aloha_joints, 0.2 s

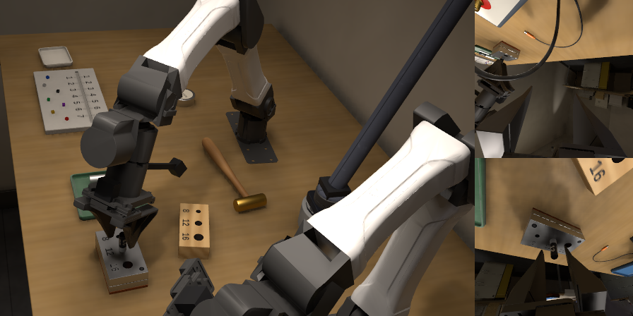R joints 47 33 75 49 90 0, 379 46 64, 27 28 -92, -73 68 -1, 38. L joints -24 -17 131 30 39 -45, 367 315 126, 65 -56 -52, 64 77 -3, 75. Camera 466 774 770, -27 -76 -59, -96 25 12
[-0.422, -0.290, 2.285, 0.530, 0.684, -0.792, 1.00, 0.828, 0.579, 1.309, 0.854, 1.578, 0.003, 0.51]

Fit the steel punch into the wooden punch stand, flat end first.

[-0.422, -0.290, 2.285, 0.530, 0.684, -0.792, 1.00, 0.828, 0.579, 1.309, 0.854, 1.578, 0.003, 0.39]
